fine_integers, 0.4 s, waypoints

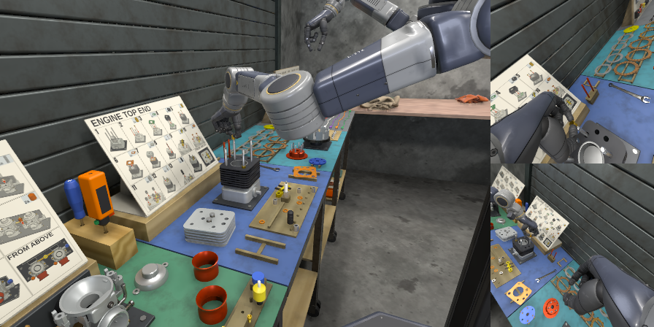R 457 -441 466, -6 16 -98, 94 34 0, 7, tips 15 31 124, 15 63 126, 7 44 74, -10 40 66, -21 39 60. L 639 -54 194, -3 -15 -99, -86 50 -5, 1, tips 18 -35 106, 18 -57 108, 6 -45 63, -10 -42 56, -22 -42 51. Base. Camera 231 735 457, 39 -84 -37, -91 -41 -4
45715,-44136,46626,-17204,-24480,-1491,739,1496,3088,12444,1518,6284,12551,669,4368,7433,-971,4043,6610,-2124,3902,5960,63912,-5447,19411,15086,-26272,1782,113,1803,-3485,10580,1839,-5740,10781,644,-4455,6283,-983,-4203,5613,-2171,-4151,5143,0,0,0

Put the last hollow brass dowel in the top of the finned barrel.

45713,-44125,46633,-17205,-24482,-1493,755,1508,3089,12479,1531,6237,12523,666,4332,7396,-973,4053,6605,-2141,3900,5958,63837,-5408,18394,15095,-26269,1777,0,1871,-4196,10257,1952,-5039,10413,645,-4456,6274,-994,-4156,5655,-2112,-4106,5185,23,-15,-3
